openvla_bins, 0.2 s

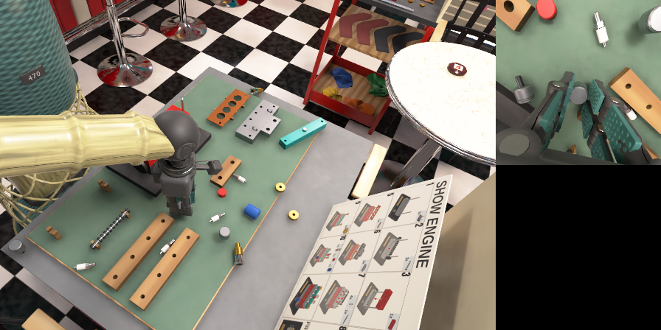R -149 86 752, -10 59 80, -8 80 -60, 21. Base. Camera 724, 10 -59 -80

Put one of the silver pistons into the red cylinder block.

128 126 125 128 128 128 0 128 128 128
